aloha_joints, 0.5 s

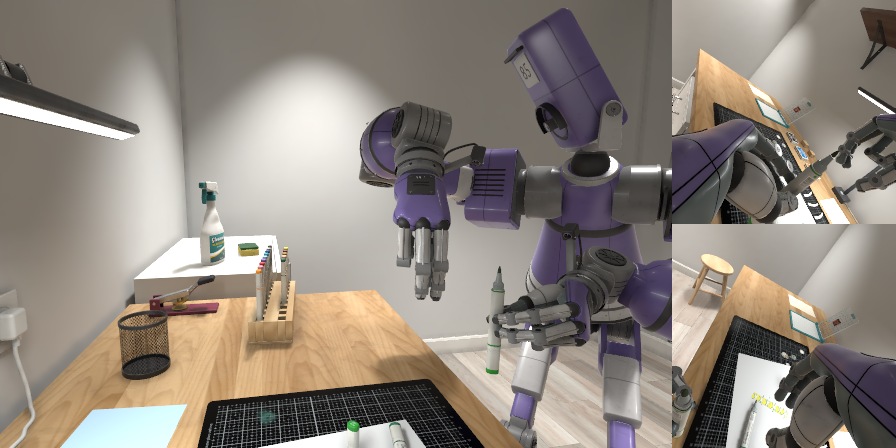R joints -39 140 86 84 87 -64 23, 651 -142 223, 0 -2 -100, 92 40 -1, 30, tips 15 24 124, 23 69 125, 6 70 125, -10 40 66. L joints 87 27 -71 120 -10 -69 151, 579 -67 165, 53 -81 -24, -83 -56 3, 6, tips 15 -35 124, 24 -56 125, 6 -57 125, -11 -43 56. Torso joints 283. Camera 1106 33 361, -82 -56 -13, -57 82 0
[1.518, 0.475, -1.234, 2.087, -0.181, -1.199, 2.635, 0.06, 0.015, -0.035, 0.124, 0.024, -0.056, 0.125, 0.006, -0.057, 0.125, -0.011, -0.043, 0.056, -0.687, 2.438, 1.507, 1.471, 1.514, -1.112, 0.399, 0.31, 0.015, 0.024, 0.124, 0.023, 0.069, 0.125, 0.006, 0.070, 0.125, -0.010, 0.040, 0.066, 0.283]

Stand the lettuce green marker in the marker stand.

[1.517, 0.475, -1.234, 2.086, -0.181, -1.198, 2.635, 0.00, 0.018, -0.059, 0.114, 0.020, -0.043, 0.120, 0.005, -0.047, 0.120, -0.011, -0.043, 0.056, -0.590, 2.472, 1.549, 1.616, 1.605, -1.196, 0.420, 0.32, 0.015, 0.024, 0.124, 0.023, 0.069, 0.125, 0.006, 0.070, 0.125, -0.010, 0.040, 0.066, 0.283]
